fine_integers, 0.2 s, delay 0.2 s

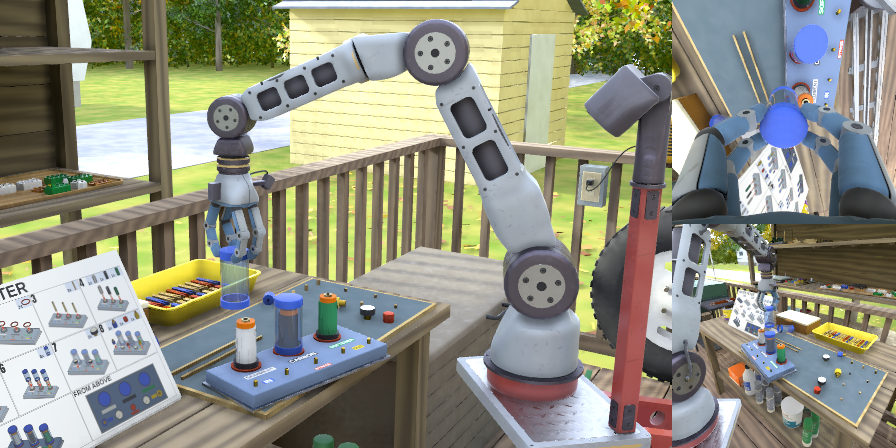R 827 -198 254, 1 1 -100, -55 84 0, 35, tips 19 -25 146, 18 26 146, -18 27 146, -18 -27 146. Base. Camera 914 1265 670, -18 -95 -24, -98 18 1
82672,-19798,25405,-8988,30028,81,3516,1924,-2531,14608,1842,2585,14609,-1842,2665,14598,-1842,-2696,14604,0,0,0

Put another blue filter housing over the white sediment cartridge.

81170,-15315,25448,-14773,27627,194,2018,1862,-298,13748,1842,-486,13296,-1842,-513,13264,-1842,394,13348,11,6,-1
